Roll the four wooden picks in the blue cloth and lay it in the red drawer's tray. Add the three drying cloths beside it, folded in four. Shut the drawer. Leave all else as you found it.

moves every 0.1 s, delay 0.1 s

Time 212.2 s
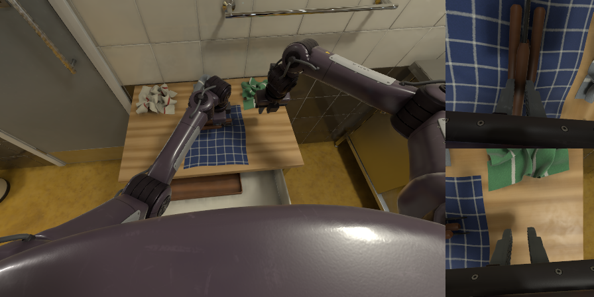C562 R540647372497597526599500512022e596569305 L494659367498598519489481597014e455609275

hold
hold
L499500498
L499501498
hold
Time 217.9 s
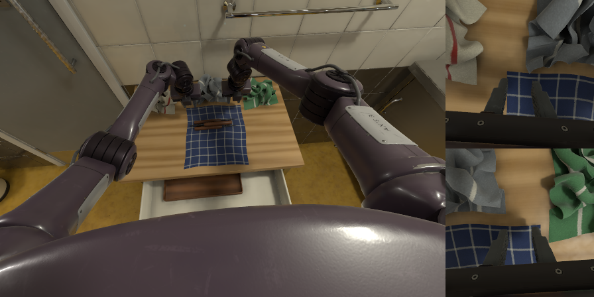C562 R511658394497597526599500512034e554571316 L463658388497596526599500512033e439592292

hold
hold
R502506497 L500506499
R504513496 L500513501500501500500
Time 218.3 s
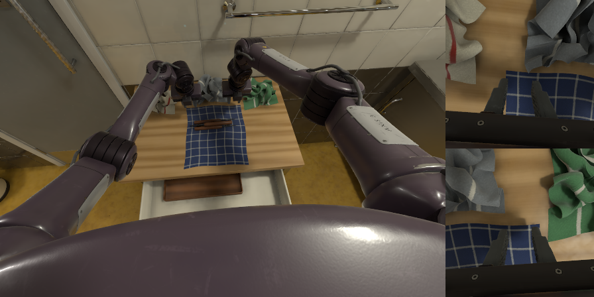C562 R512659394497597526599500512034e554572316 L463659388497596526599500512033e439592293

R505515496 L500515502
R505513497 L500513502
R503507497501499499500 L500507500500500499500
hold
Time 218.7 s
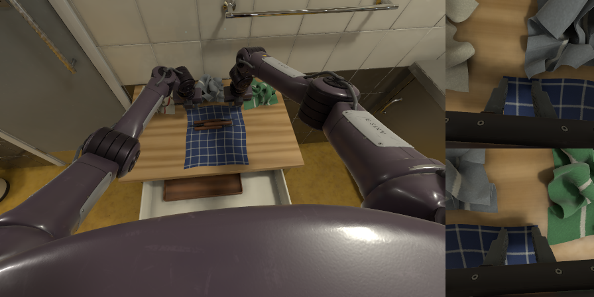C562 R513665394497597526599500512034e554575315 L463665390497597526599500511033e441590294

R501498497500500500500 L499498497500500500500
hold
hold
R500499498 L500499498
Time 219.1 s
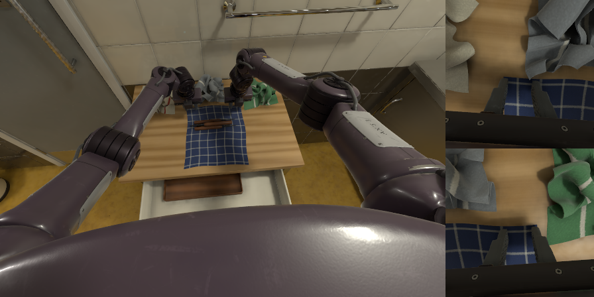C562 R513665394497597526599500512034e554575315 L463665390497597526599500511033e441590294

R500500498 L500500498
R500501498 L500501498
R500501498 L500502498
R500501498 L500502498
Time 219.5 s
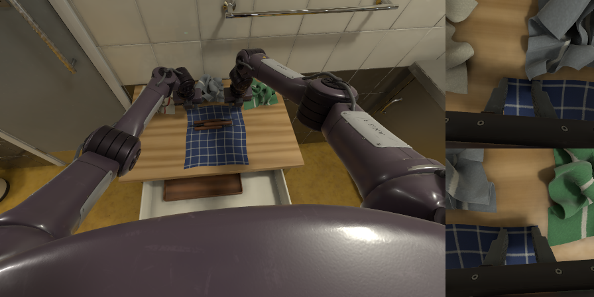C562 R513666394497597526599500512034e553575315 L463666390497597526599500511034e441589295

hold
hold
hold
R501501498
L500502498
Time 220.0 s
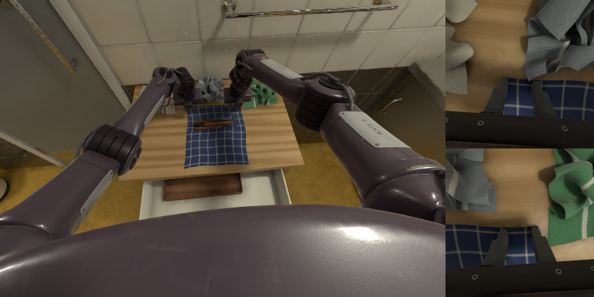C562 R513666394497597526599500512034e552575316 L463666391497597526599500511034e442589295

hold
R500502498
R499502498 L501503498
R496502498 L504503498
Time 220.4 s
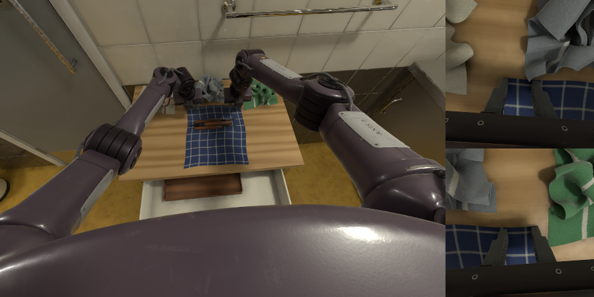C562 R513666395497597526599500512034e551575316 L464666391497597526599500512034e442588296

R493502497 L506503498
R492502496 L507503498
R494502497 L506503497
hold
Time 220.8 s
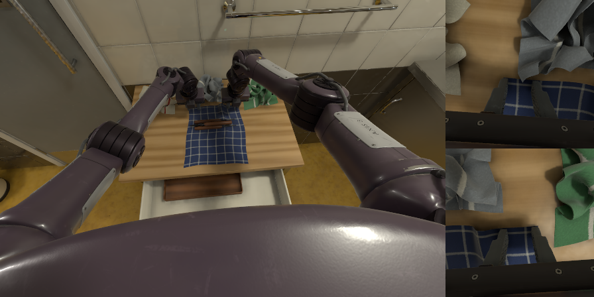C562 R510666395497597526599500512034e548575315 L466666392497597526599500511033e444587296

hold
hold
R500502497500500500497 L500503497499500500497
R500502497500500500508 L500503497499500500508
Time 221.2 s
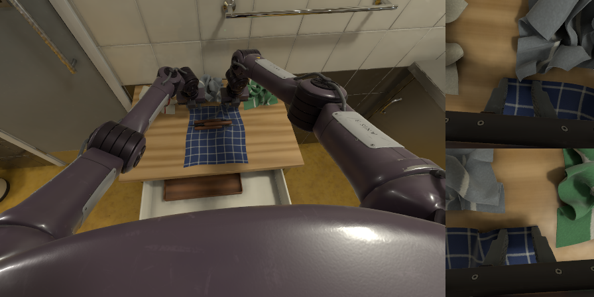C562 R510666395497596526599500512034e548575315 L466666392497597526599500511033e445587297

hold
hold
L499503496500500500497
R501503497500500500497
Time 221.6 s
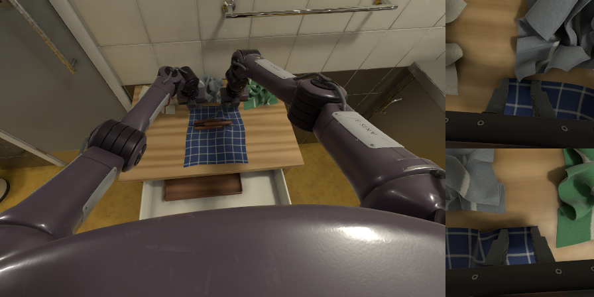C562 R510666395497596526599500512032e548575315 L467666392497597526599500511031e445587297

hold
R501502496 L499503496500500500508
R501502496500500500496
L499503496499500499497
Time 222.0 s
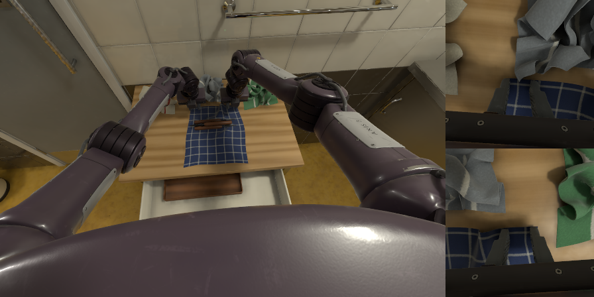C562 R510666394497596526599500512028e549575315 L467666392497596526599500511028e444588296

R501503497499500500497
hold
R501502497500501500497 L499503497500500500497
hold
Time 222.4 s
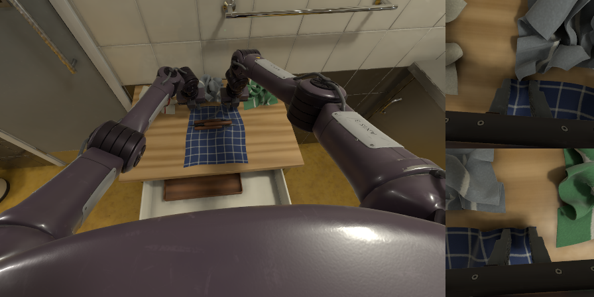C562 R510666395497596526599500512022e548575315 L467666392498597526599500511023e445587297

R501503497500500500497 L499503496500499500497
hold
R501503497500500500497 L499503497499500500497
hold
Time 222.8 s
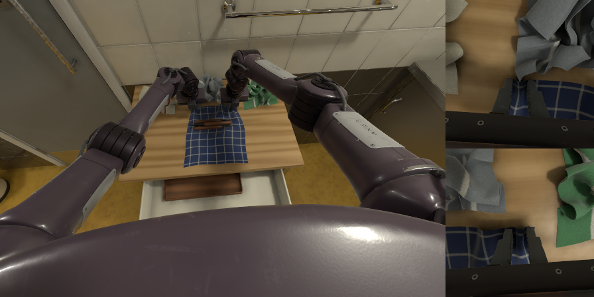C562 R510666395497596526599500512017e548575316 L467666392497597526599500512017e445587297

R501503497499500500497 L500503497500500500497
hold
R500503497500500500497 L499503496499500500497
hold
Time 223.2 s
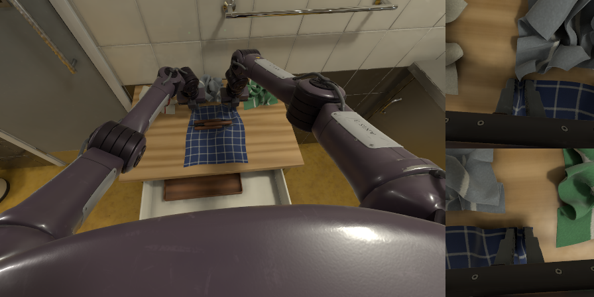C562 R510666395497597526599500512011e547575315 L467666392497597526599500511011e445587297

R501502496500500500497 L500503497500500500497
hold
R501503497 L499503496500500500497
hold
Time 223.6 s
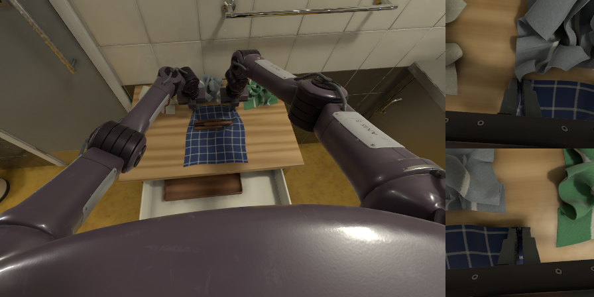C562 R510666395497596526599499512007e548575315 L467666392497596526599500511002e445587296

hold
hold
L498504497
R501502497
hold
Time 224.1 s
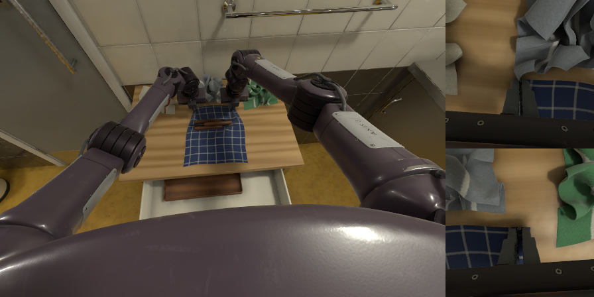C562 R510666395497596526599499512007e548575316 L467666392497596526599500511002e445587297

R501503497 L499503496
hold
hold
hold
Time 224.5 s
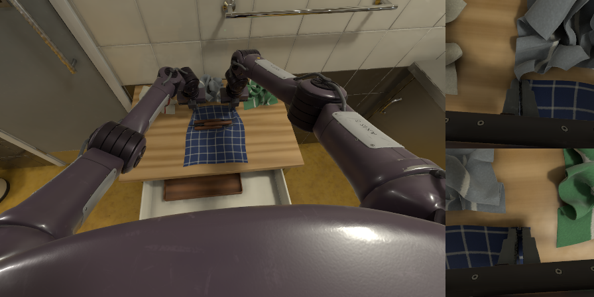C562 R510666395497596526599499512007e548575315 L467666392497596526599500511002e445588296

L498504497
R501502497
L499503496
hold
hold
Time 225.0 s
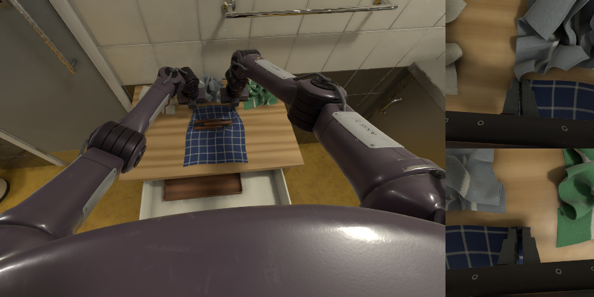C562 R510666395497596526599499512007e548575315 L467666392497596526599500511002e444588296

hold
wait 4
R501500496 L498501495
R501497495 L498498494
R501492495 L499493494499499499500
